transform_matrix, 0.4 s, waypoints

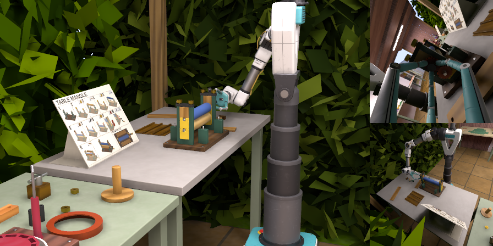R 394 -272 134, 8 100 0, 0 0 -100, 26, tips 0 -19 198, 17 10 199, -18 10 199. Base. Camera -250 2086 634, 31 -92 -24, -95 -31 -1
matrix: 0.997 -0.001 0.075 0.394 -0.075 -0.002 0.997 -0.272 -0.001 -1.000 -0.002 0.134; gripper: 0.026; thumb: 0.000 -0.019 0.198; index: 0.017 0.010 0.199; middle: -0.018 0.010 0.199
base: 0.000 0.000 0.000

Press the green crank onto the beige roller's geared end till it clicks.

matrix: 0.997 -0.001 0.075 0.394 -0.075 -0.002 0.997 -0.278 -0.001 -1.000 -0.002 0.133; gripper: 0.031; thumb: 0.000 -0.021 0.199; index: 0.019 0.011 0.199; middle: -0.019 0.011 0.200
